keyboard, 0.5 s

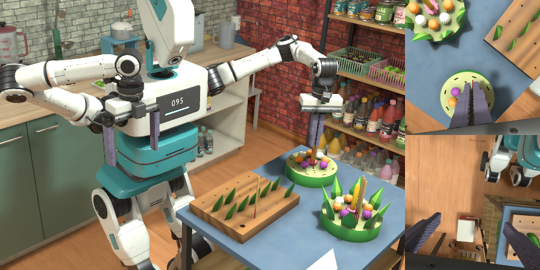R -169 645 1129, 0 100 0, 75 0 66, 128. L 393 738 1393, -1 100 -2, -100 -1 -4, 5. Base. Camera 1752, 1 46 89, 100 -3 0

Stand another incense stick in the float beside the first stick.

L> d22 f24 w26 e2 x5
